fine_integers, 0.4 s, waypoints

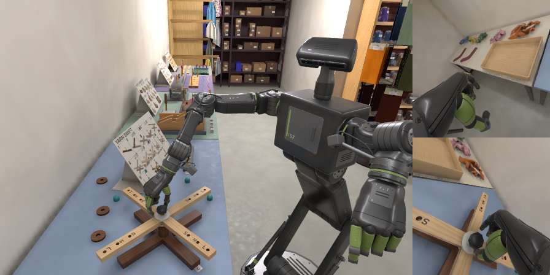R 646 -117 143, 1 0 -100, 98 20 1, 29, tips 9 14 124, 15 74 125, 6 43 74, -10 40 66, -21 39 59. L 441 437 374, 0 0 -100, -90 -43 0, 38, tips 15 -11 114, 15 -83 115, 6 -43 74, -10 -40 66, -21 -39 59. Base. Camera 879 616 772, -46 -79 -42, -87 50 1
64566,-11727,14264,19796,24303,30,2945,865,1408,12412,1497,7390,12488,639,4317,7431,-1009,4034,6557,-2131,3896,5919,44143,43678,37355,26560,-16718,42,3752,1505,-1070,11393,1494,-8309,11498,607,-4336,7386,-988,-4043,6597,-2121,-3932,5946,0,0,0

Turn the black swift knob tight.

62026,-10056,14209,19593,24469,13,2111,1963,2317,12391,1515,7358,12494,635,4324,7391,-1013,4045,6522,-2135,3921,5899,44232,43935,37242,26563,-16711,50,3807,1468,-1093,11387,1489,-8304,11546,609,-4335,7327,-985,-3961,6624,-2097,-3942,5949,0,19,17
